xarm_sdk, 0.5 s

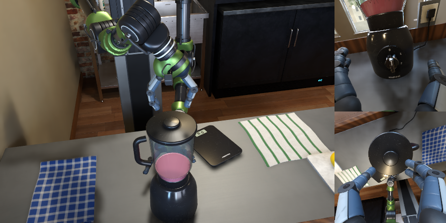R 738 53 443, 0 -1 -100, -17 -99 1, 65, tips 0 -42 145, 12 40 146, -12 40 146. L 643 52 97, 100 -4 -6, -5 -97 -25, 126, tips 0 91 136, 12 -91 136, -12 -91 136. Camera 1385 -51 892, -80 11 -59, 16 99 -3
right.set_servo_cartesian([737.8, 53.1, 443.3, 179.3, 0.0, -9.8])
right.set_gripper_position(439)
right.move_thumb(0.0, -41.8, 145.4)
right.move_index(11.5, 40.5, 146.4)
right.move_middle(-11.5, 40.5, 146.4)
left.set_servo_cartesian([642.9, 51.9, 97.2, -104.1, -75.4, -78.7])
left.set_gripper_position(850)
left.move_thumb(0.0, 90.6, 135.7)
left.move_index(11.5, -90.6, 136.5)
left.move_middle(-11.5, -90.8, 136.0)

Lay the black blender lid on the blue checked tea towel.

right.set_servo_cartesian([738.5, 49.8, 405.4, 179.4, 0.0, -9.9])
right.set_gripper_position(443)
right.move_thumb(0.0, -42.0, 145.4)
right.move_index(11.5, 41.4, 146.4)
right.move_middle(-11.5, 41.4, 146.4)
left.set_servo_cartesian([661.8, 70.2, 197.0, -145.5, -81.4, -52.6])
left.move_thumb(0.0, 76.3, 143.1)
left.move_index(11.5, -76.9, 143.7)
left.move_middle(-11.5, -77.2, 142.8)
